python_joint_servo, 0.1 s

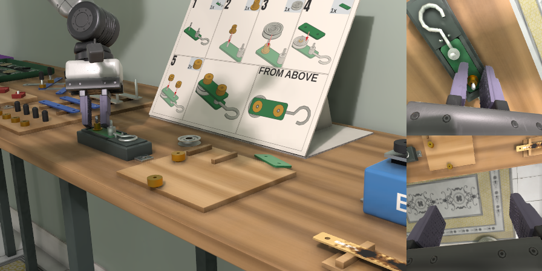R joints 41 16 -61 99 -123 84 -28, 446 36 306, -5 40 -92, 100 5 -3, 94. L joints -52 -5 7 107 30 -42 113, 64 207 46, 31 -25 -92, -63 -78 0, 20. Torso joints 635. Camera 940 -272 291, -74 61 -28, 65 76 -4
right.servo_j([0.723, 0.285, -1.069, 1.721, -2.145, 1.460, -0.481])
right.gripper.move(0.094)
left.servo_j([-0.904, -0.082, 0.120, 1.861, 0.524, -0.728, 1.977])
left.gripper.move(0.020)
torso.move(0.635)

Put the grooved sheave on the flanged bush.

left.servo_j([-0.917, -0.086, 0.123, 1.891, 0.518, -0.744, 1.983])
